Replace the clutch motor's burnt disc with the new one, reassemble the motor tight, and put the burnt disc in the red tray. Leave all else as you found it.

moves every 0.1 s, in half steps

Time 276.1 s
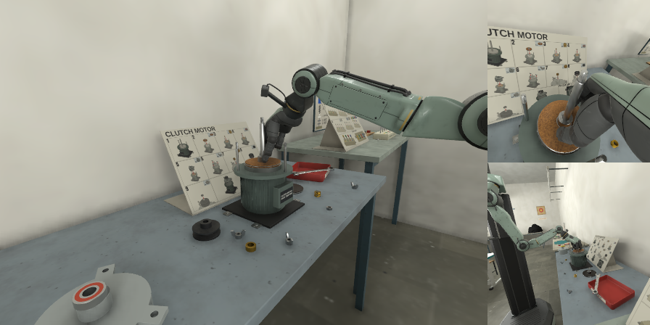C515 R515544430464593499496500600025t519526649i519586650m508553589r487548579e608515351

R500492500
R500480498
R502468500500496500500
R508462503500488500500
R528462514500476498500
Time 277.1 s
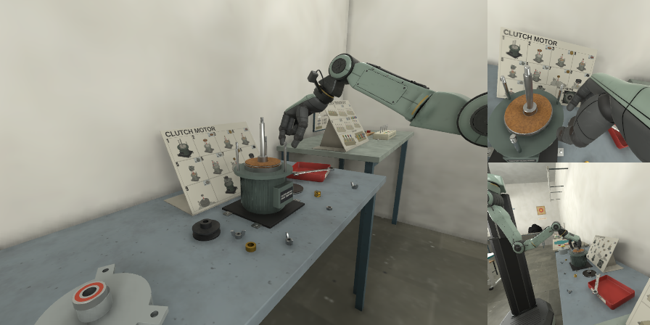C515 R539537440470594482450500586025t519526649i519586650m508553590r487548580e617516358

R584546539500452500500
R578556538500452500500
R574566538500452500500
R564572533500454498500
R551570527502458498500
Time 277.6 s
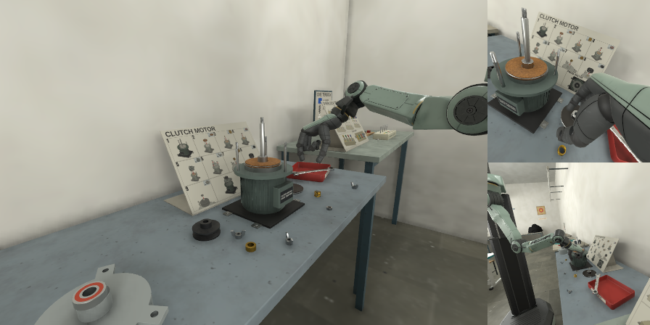C515 R560554449481594471417500555025t519526649i519586650m508553590r487548580e624512370

R542570522502462498500
R530568514500466498500
R521564511500468500500
R513556508502474500500
R508544503502480498500
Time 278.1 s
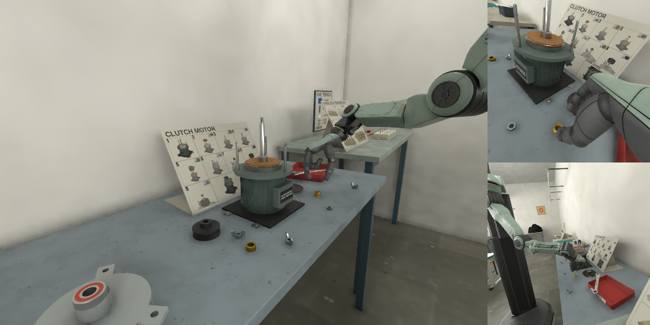C515 R566572452490594466404500528025t519526649i519586650m508553590r487548580e623504385

R504536501502486498500
R500530502502492500500
R500520500500496500500
R500508500
hold
